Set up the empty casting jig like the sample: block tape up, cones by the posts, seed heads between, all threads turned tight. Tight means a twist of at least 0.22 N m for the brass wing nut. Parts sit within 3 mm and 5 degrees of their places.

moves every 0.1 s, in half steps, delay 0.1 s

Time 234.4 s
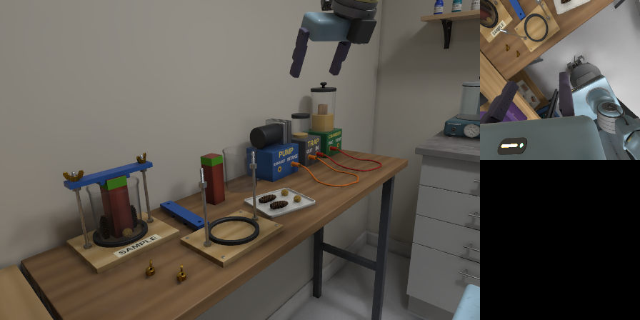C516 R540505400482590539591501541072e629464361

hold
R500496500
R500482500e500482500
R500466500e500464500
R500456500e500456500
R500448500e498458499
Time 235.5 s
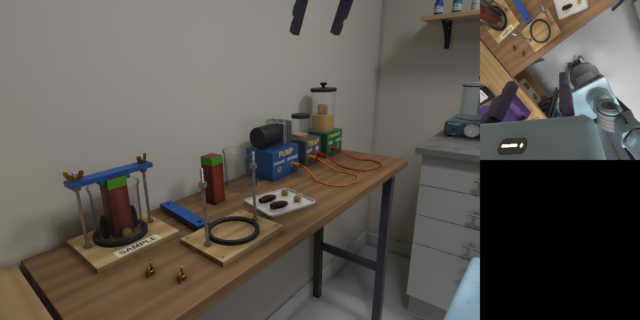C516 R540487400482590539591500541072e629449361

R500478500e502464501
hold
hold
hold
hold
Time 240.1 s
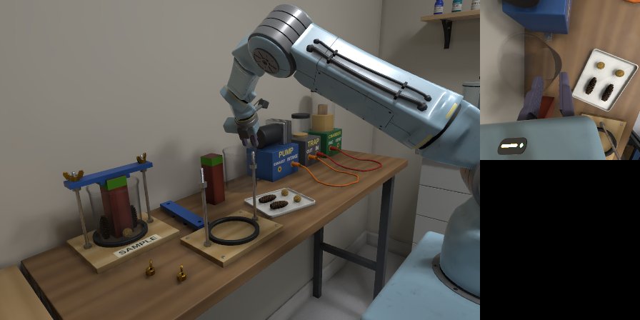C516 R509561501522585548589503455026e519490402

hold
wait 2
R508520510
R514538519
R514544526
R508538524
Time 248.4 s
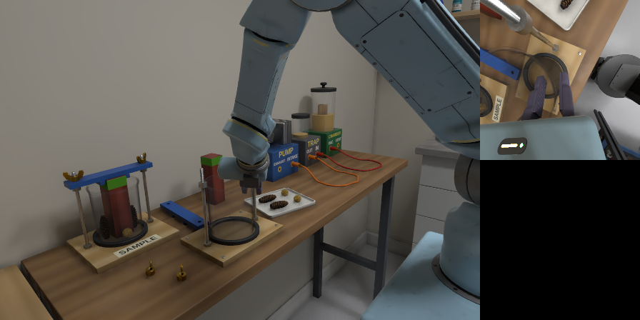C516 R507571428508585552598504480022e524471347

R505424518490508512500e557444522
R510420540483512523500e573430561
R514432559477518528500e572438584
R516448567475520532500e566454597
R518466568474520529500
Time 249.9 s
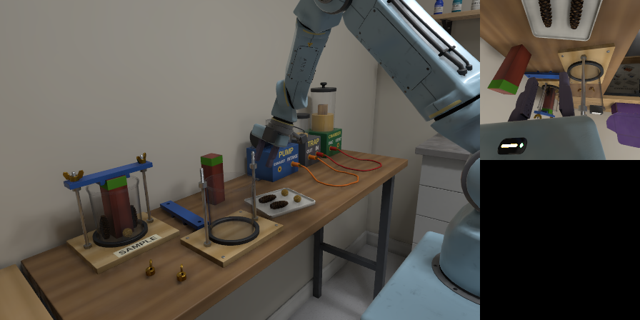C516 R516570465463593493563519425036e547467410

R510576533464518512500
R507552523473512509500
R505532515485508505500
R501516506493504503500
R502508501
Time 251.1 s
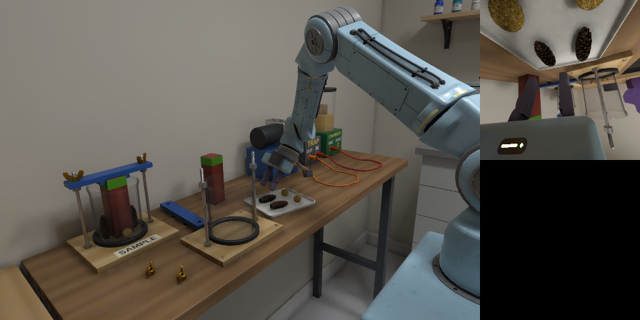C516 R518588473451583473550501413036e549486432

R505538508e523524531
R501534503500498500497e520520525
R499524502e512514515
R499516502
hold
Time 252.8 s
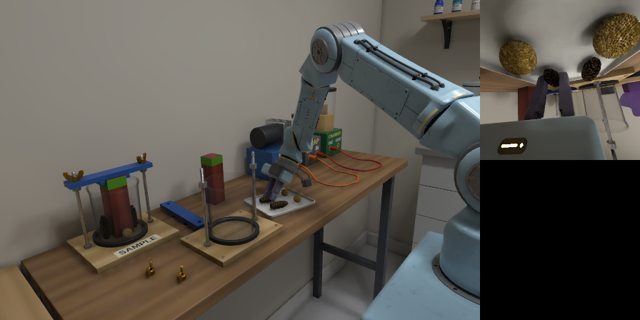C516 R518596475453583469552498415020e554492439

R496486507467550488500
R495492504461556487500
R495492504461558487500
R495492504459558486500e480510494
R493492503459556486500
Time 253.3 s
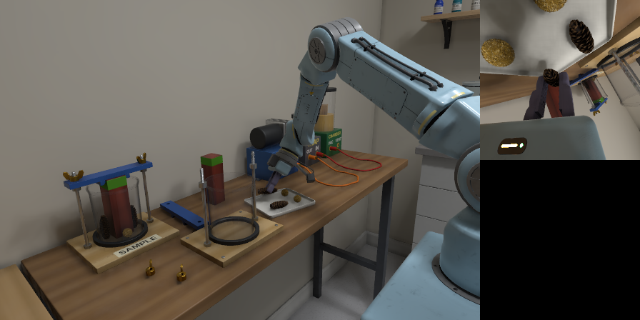C516 R517591476447579468509468406020e552491437

R495492504456556486500
R497492505456554486500
R496494507455554485500
R493494503455552485500
R495494504455552485500
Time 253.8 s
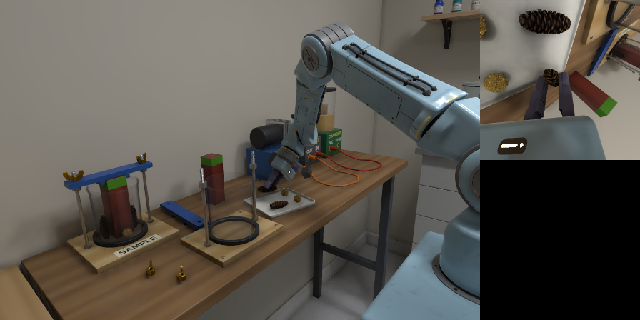C516 R516589478441574467462439431020e548494436

R494496506453552484500e481516497
R494498506452550486500e481520500
R495500504450548485500
R497498505449548484500
R494500506449548484500
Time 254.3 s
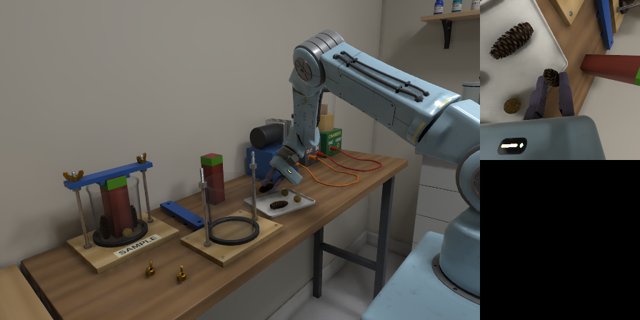C516 R514588479434567466430429496020e544498436

R494502506450546485500
R494504506449546484500
R494504506446546484500
R494504506446544484500
R497504505446542484500e485528502
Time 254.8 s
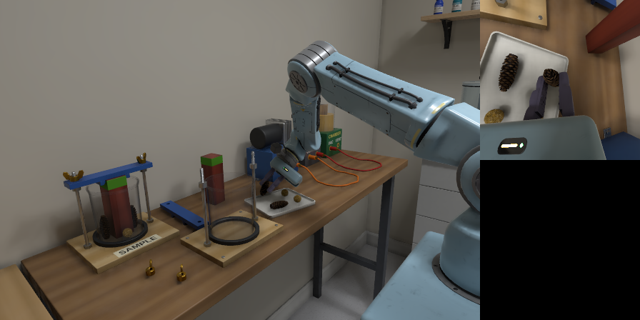C516 R512588481428560465433454559020e541504437

R496504507446540484500
R494510506454534487500
R495514504464526489500
R499516502480514494500
R500514500
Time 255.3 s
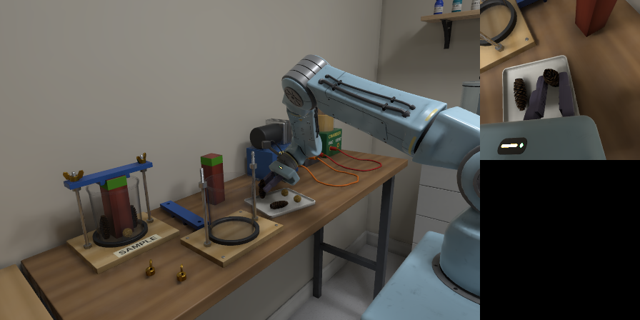C516 R511590482424554464456497590020e538511438

R500510500
hold
hold
hold
R500500500500500500520
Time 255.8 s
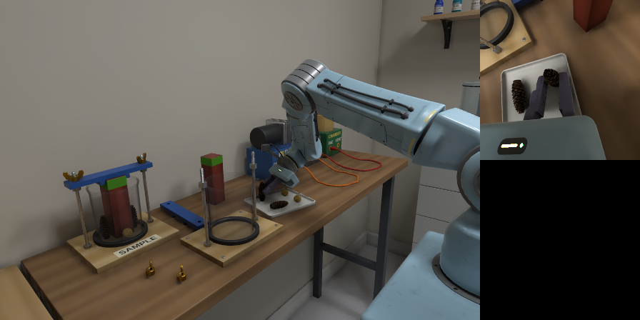C516 R511592482424554464457500590020e538513439

hold
hold
hold
hold
hold
R498498503508498495500
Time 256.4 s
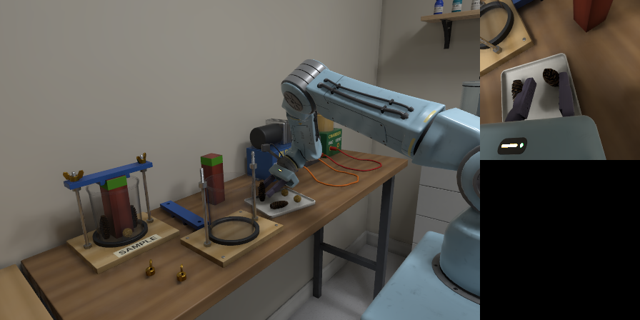C516 R511592482424554464457500590040e538513439

R494494510518492490500
R492490509528486482500
R497488505537480476500
R497486498543474473500
R496488495543470470500e451478440
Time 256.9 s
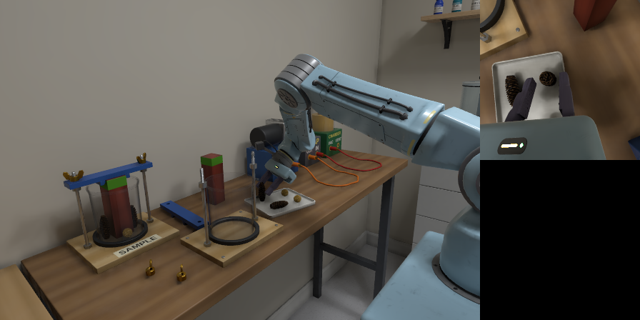C516 R510590484435569469448488584040e533509433

R497490493539468468500e449486439
R497490493538466467500e453488439
R499488494536466466500e455492440
R496492495532464466500e457500441
R496494495529464466500e461506446
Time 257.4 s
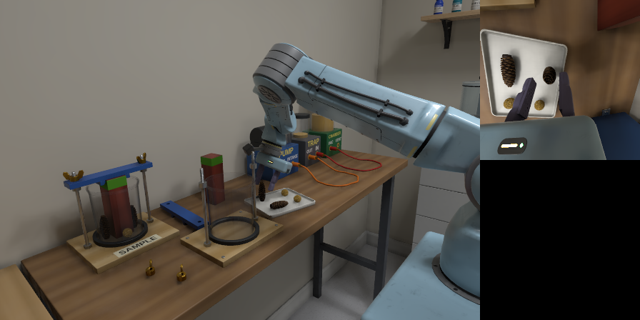C516 R510587482463591483422479560040e520505417

R497494493524464466500
R499494494519472470500
R499496497513480480500
R498498499505490489500
R500500500502496494500
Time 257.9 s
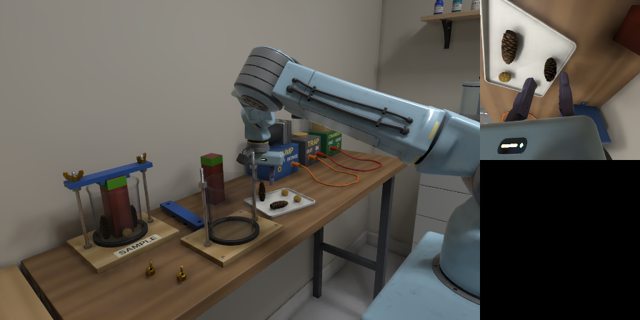C516 R509585481496600500404496528040e512506405

R498502499501498498500
hold
R500500500
hold
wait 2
R506502499
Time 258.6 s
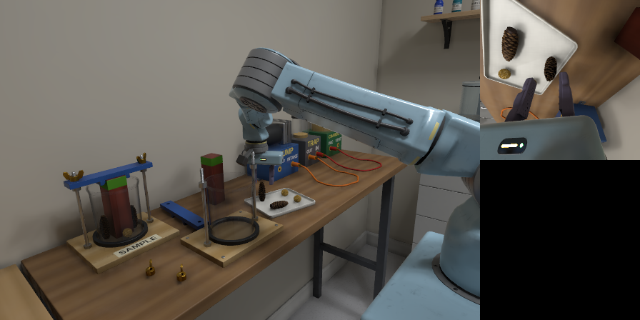C516 R509585481498600500403498525040e511507404

R511504498
R512504496
R509504496
hold
hold
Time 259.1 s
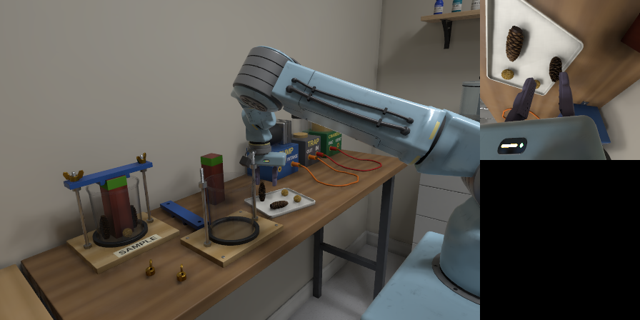C516 R511586480498600500403498526040e511506404

R502500501501500498472
hold
hold
hold
hold
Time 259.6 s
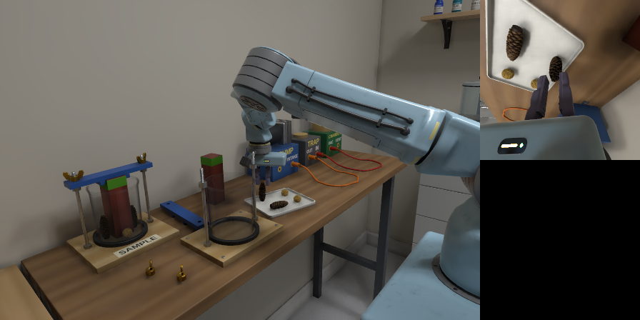C516 R511586480499600501403499526015e511506403

R500500500500500500496
hold
R500500500500500500496
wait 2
R498476499
R497450493499496502500
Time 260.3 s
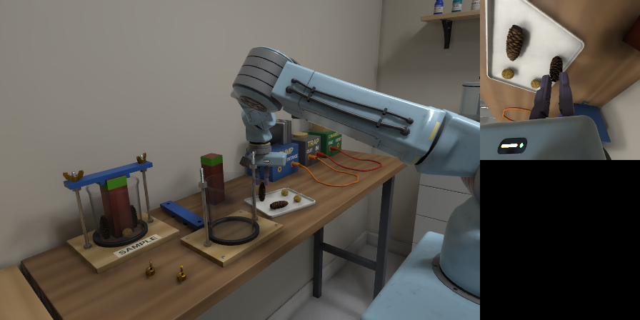C516 R511586480499600501403499526014e511506403

R489432476499484502500e509452475
R482428458497474501500e508444458
R474422443497464501500e515432448
R472418437497458501500e521426445
R471418434496458502500e527428443
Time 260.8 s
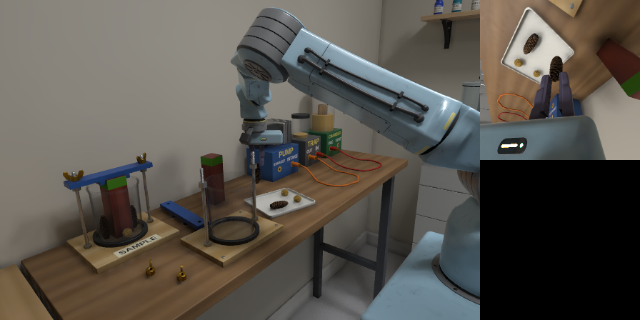C516 R507566470497600499400498503014e514492395

R469418430498456503500e529430443
R469428426498456503500
R465440418498454503500
R460462410498452503500
R457482404498454503500e523464439
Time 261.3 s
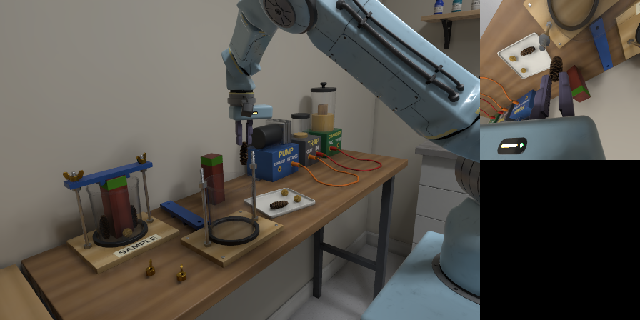C516 R498547449496600496408494461014e523474379

R456500401498456503500e514476440
R458512402498458503500e513482446
R467518425498468503500e508490462
R476526449498478503500e499500476
R484540473
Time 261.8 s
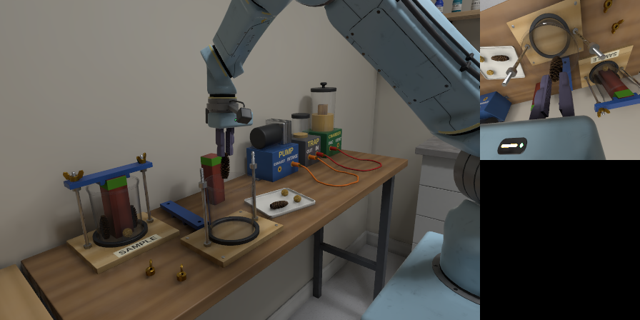C516 R487549425495600492429491430014e527467364

R493552488
R497542498500500500500
R498526499
R500512500
R500506500
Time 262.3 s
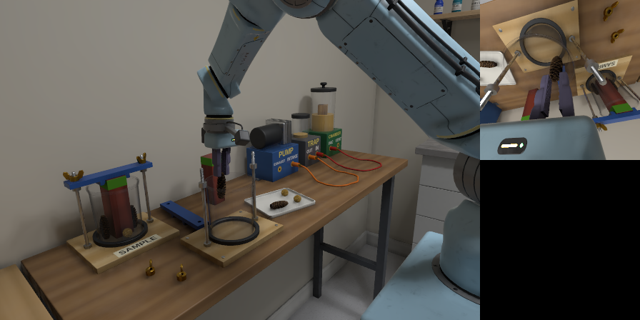C516 R486559422494599492431490429014e524470363

hold
hold
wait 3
R498520499
R498542496
R495554497
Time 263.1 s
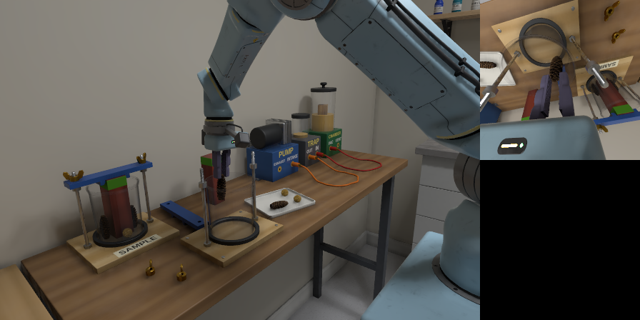C516 R486561422494599492431490429014e523471363

R495552497e474530500
R498546496
R498540496
R498534499
R500530500
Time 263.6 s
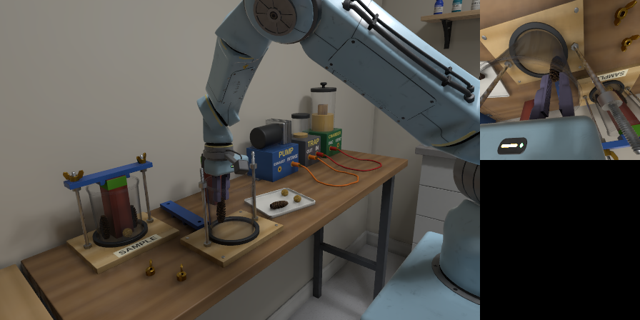C516 R485574421494599492431490429014e517478364

R500526500
R500520500
R500512500
R500504500
hold
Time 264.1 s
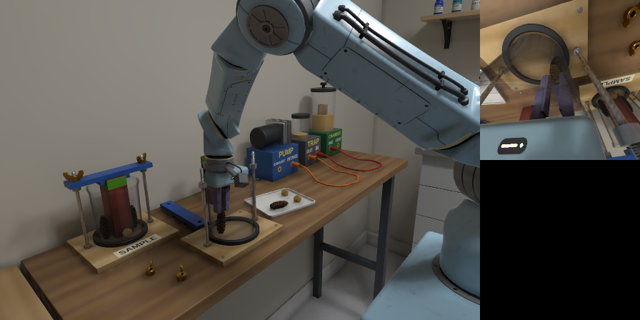C516 R484580421494599492431490429014e514481365

hold
R500502500501498498510
R500502500501498498504
R500502500500500500500
hold
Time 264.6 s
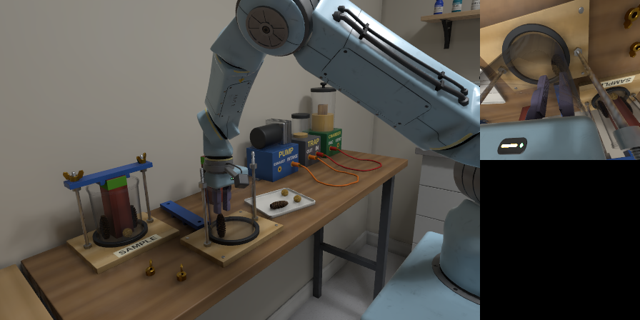C516 R484580421495600492431491428018e514482365

hold
hold
hold
hold
R500480500
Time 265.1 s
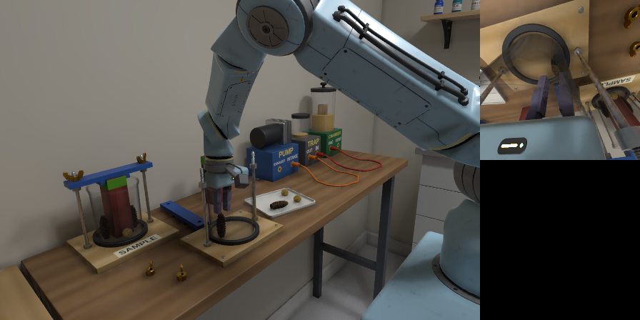C516 R485580421495600492431491428018e514481365

R502458501
R503436502e524470489
R506426506500502500500e528466489
R510416511497508501500e534460498
R519414519495516504518e538456508
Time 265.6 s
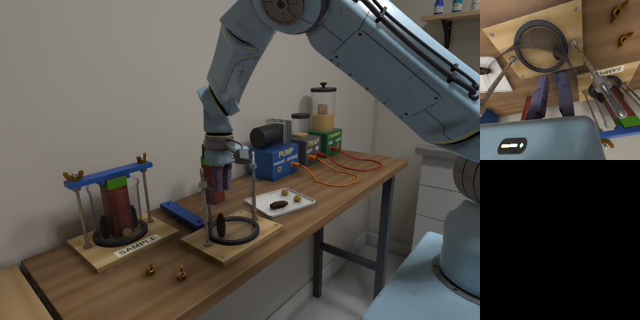C516 R485565422494600492430490429018e519475363

R539426532489534510500e542456520
R561438542482550513500e546460532
R574448547480556513500e548464540
R576456548477556514500e543470544
R570474550474556512500
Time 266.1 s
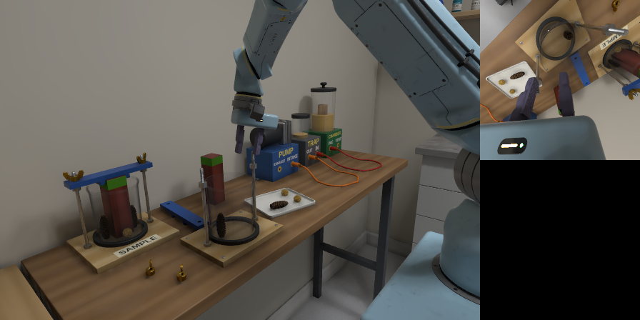C516 R500547432479596484410475464036e532463369

R564496555469560511500
R552524557466560509500
R540550556464556508500
R528572556465552506500e473560594
R522582554463550505500e472572596
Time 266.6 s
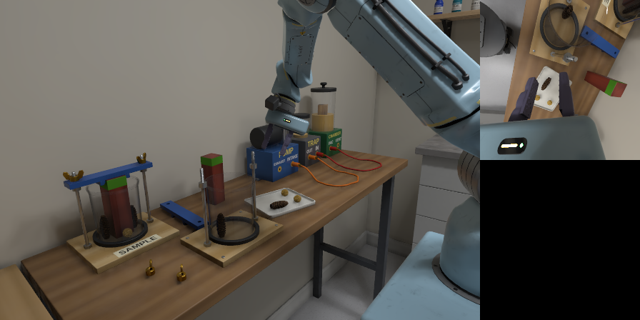C516 R514552448458587472410465526036e534466388

R519586552462548504500e480578599
R519584552460544503500e491582599
R519584552458542502500e500586597
R518582550458542502500
R517572544464534501500
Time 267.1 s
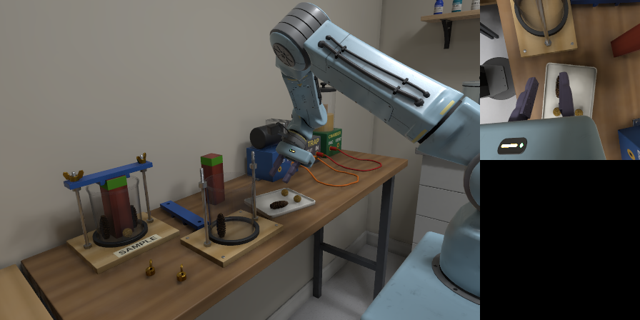C516 R520576462442573463433483572036e530488416

R513558535471526501500
R508536521480518502500
R504520512488510500500
R501508506
R501504503498502499500
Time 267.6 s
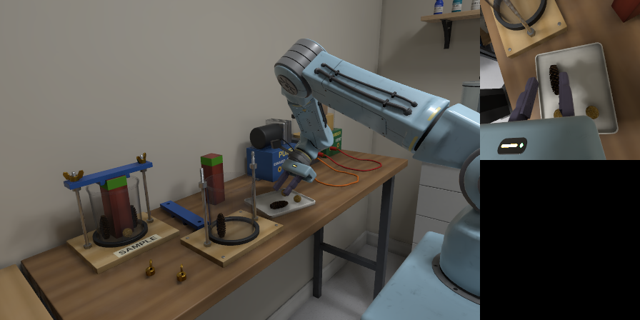C516 R522587469435565460448500585036e533503430

hold
hold
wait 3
R499518497500496500494
R497536493
R499540494
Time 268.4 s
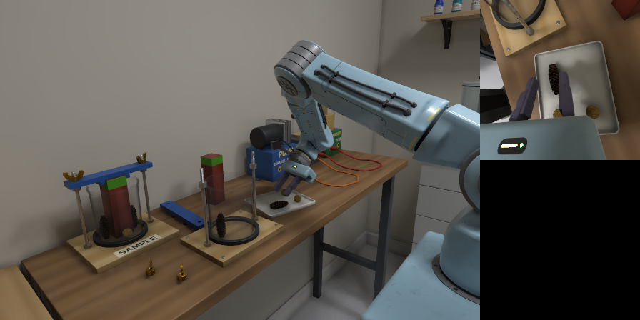C516 R522589469435565460447500585032e533504431

R499534497500498500497e493530507
R501526498e494524506
R501516498e496512502
R501506498
hold
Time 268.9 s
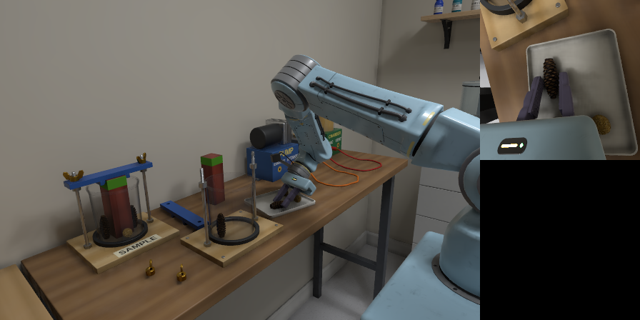C516 R522597468436565459446500584027e532510433

hold
R500500500500500500492
hold
hold
hold
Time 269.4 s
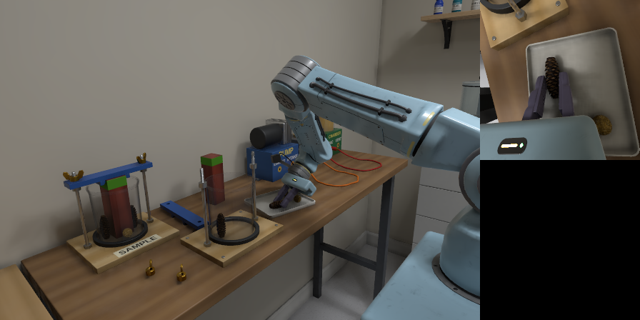C516 R522597468436565459446500584021e532511433

R500500500500500500497
hold
hold
R501478498507498504500
R502460494517492506500
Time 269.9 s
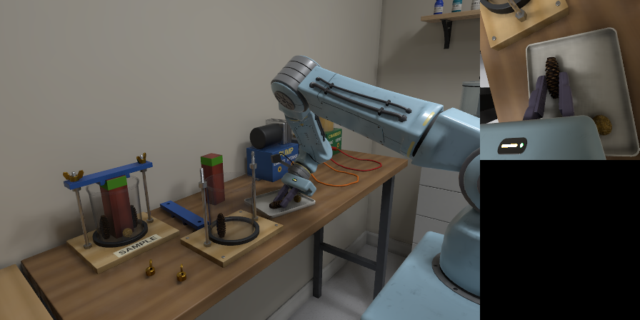C516 R522597468436565459446500584020e532511433

R500462493537482512500
R495478497553474517500
R496486500561470515500e490462467
R497488498561468513500e487468465
R496490495562468511500
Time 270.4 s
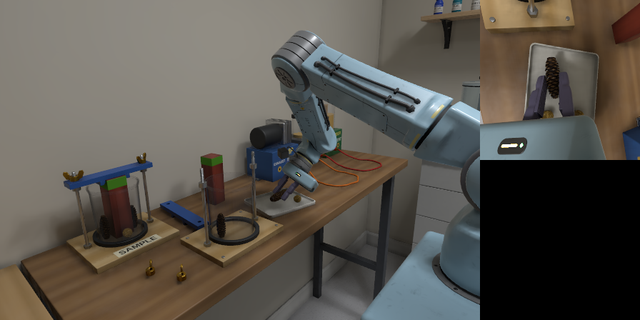C516 R522589467434571475432459561020e531499426

R497492498562466507500
R497496498562466504500
R497498498563466502500
R497500498562464499500e483486468
R497500498563464495500
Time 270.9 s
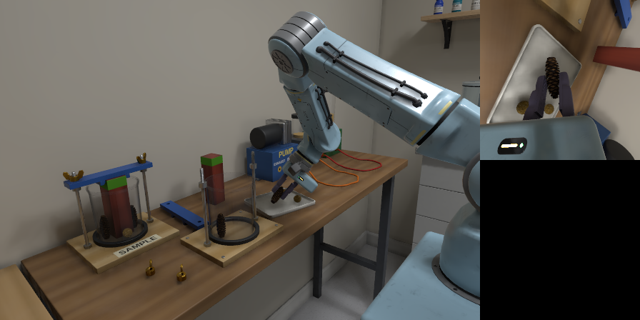C516 R521588467435575495425435510020e529491418

R497502498562464492500
R498500499561464489500
R497500498559464486500e470502462
R496502495558464483500
R496504495558462480500
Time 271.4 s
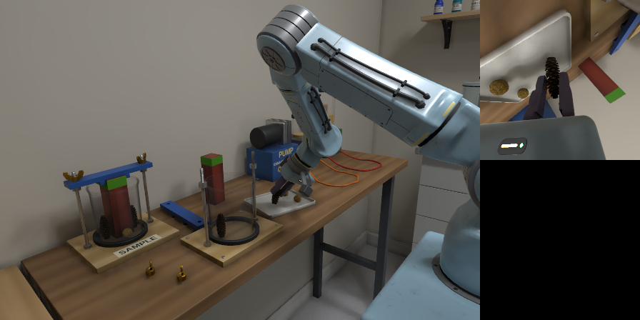C516 R520588466440577520428458445020e523490408

R498506496556464479500
R498510496549470479500
R498512496537478483500
R499516497520488491500
R500516500
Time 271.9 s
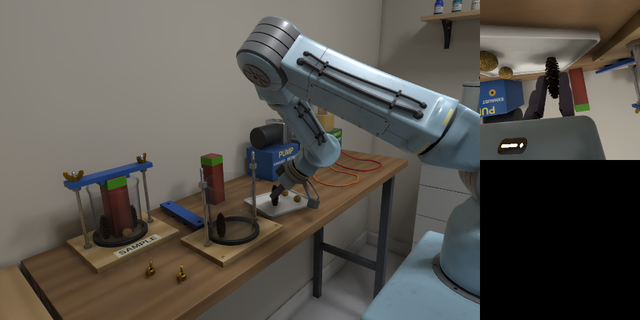C516 R519590465445575537444501417020e514495398

R500510500500500500500
hold
hold
hold
R500502500500500500520
hold
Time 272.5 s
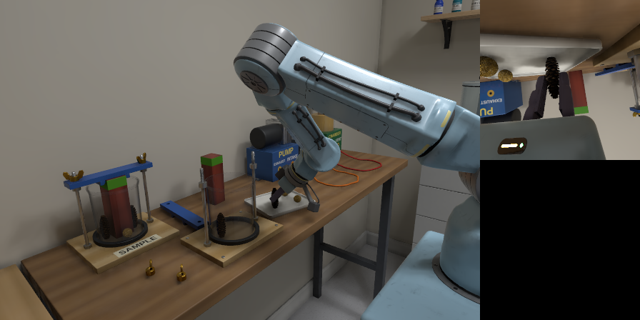C516 R519592465445575538445501417020e512498398

hold
hold
hold
hold
R497496498494504498500
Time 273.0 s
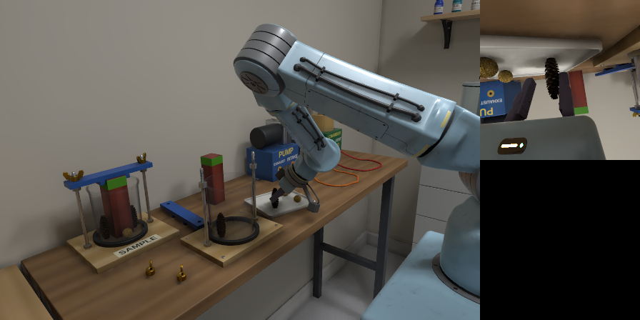C516 R519592465445575538445502417040e512498398

R491492492483512494500
R489488491473522490500
R492488497470528488500e519460486
R498488503466530486500
R500486507468532487500e522466502
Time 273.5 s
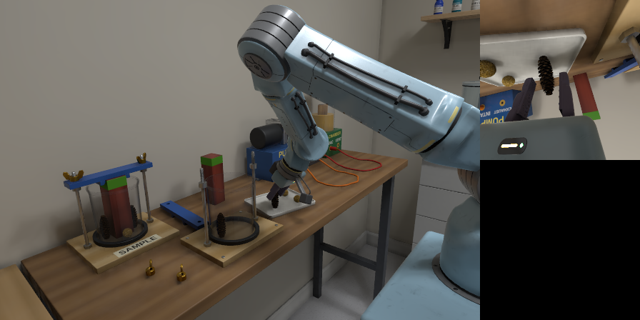C516 R517590464457586529431490429040e514492394

R498488506471534486500
R498490506470534483500
R497490505471534482500
R498492506474536481500
R498492506475540477500
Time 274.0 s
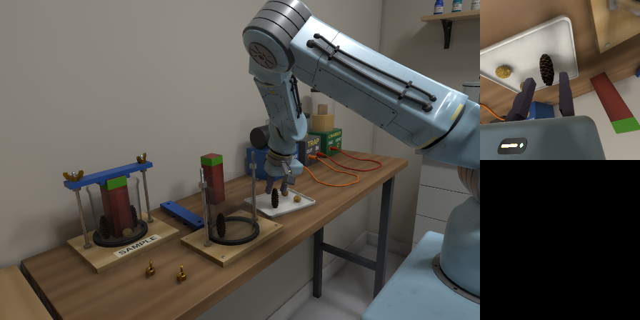C516 R517587465478597514410486458040e517488394

R498492506474542474500e472546496
R500494504481532481500e478540500
R501498503489520488500
R502498501494510494500
R500500500497504498500
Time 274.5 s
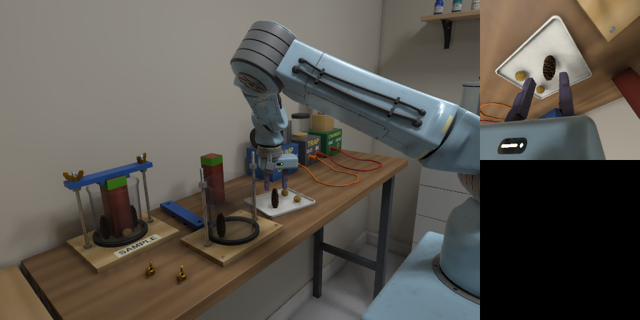C516 R517585467497600501401497487040e511497394

R502500501498502499500
hold
hold
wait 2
R506504499
R511506498
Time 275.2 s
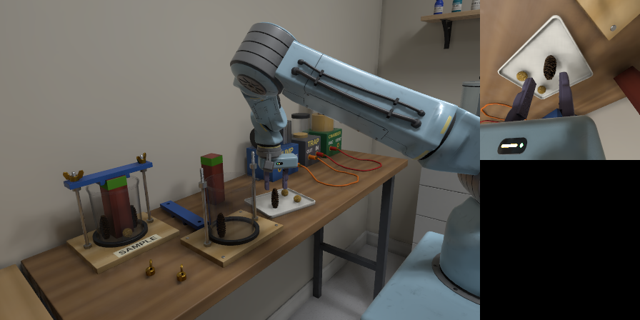C516 R517585467498600500401498488040e511498394

R511504498
R508502498
R504502500
hold
hold
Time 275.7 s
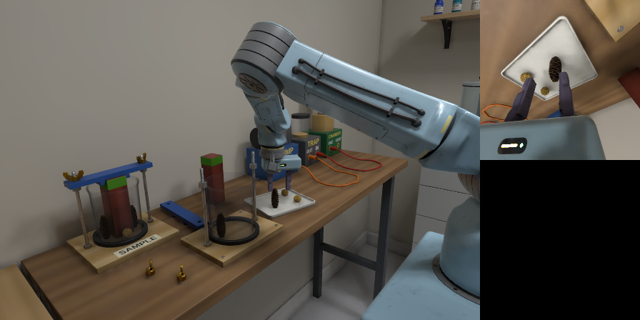C516 R519586466498600500401498488040e511497395

R500500500500500500471
hold
hold
hold
hold
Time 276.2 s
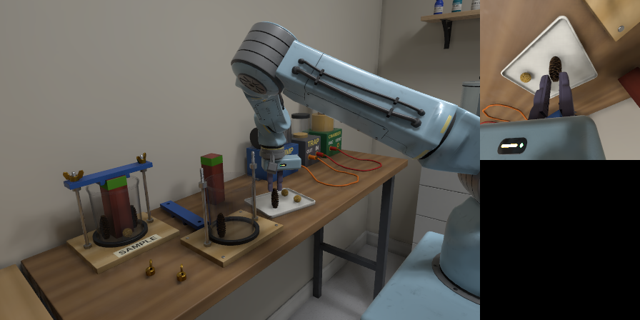C516 R519586466498600500401498488014e511498395

hold
R500500500500500500496
hold
hold
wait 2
R501476498
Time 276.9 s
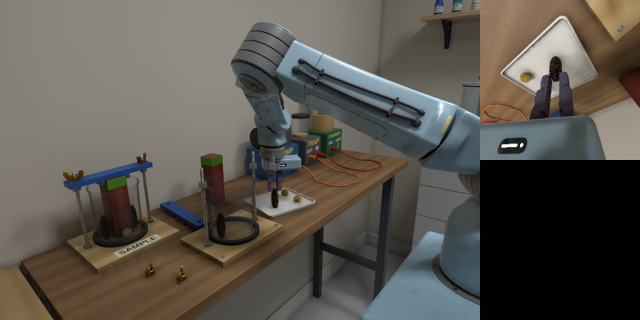C516 R519586466498600500401498488013e511498395

R500448500500506500500
R502426504501522498500
R506416506501540498500e506476480
R506404509501558498500e504480479
R507398512501566498500e506480483
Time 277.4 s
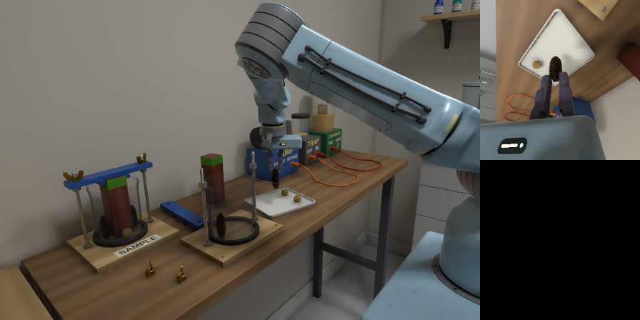C516 R520569467499600501401499510013e513491391

R509394513501570498500e508482488
R508394510501570498500e507484493
R504398505503570499500e507486493
R498406499503570499500e504490490
R487420482503570499500e494498480
